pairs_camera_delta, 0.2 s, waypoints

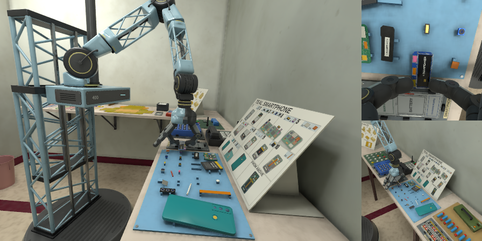R 6 112 776, -6 97 22, -100 -6 0, 24, tips 0 -26 158, 30 118 163, 0 22 160, -30 113 166. Camera 314, 6 -97 -22

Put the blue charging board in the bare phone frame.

position x=-16 y=-13 z=+53 rotation rx=+0.4 ry=+0.8 rz=+0.3 grip=-15 thumb thumb_x=+0 thumb_y=+2 thumb_z=-1 index index_x=+0 index_y=+1 index_z=-1 middle middle_x=+0 middle_y=-3 middle_z=-1 ring ring_x=+0 ring_y=+1 ring_z=+0
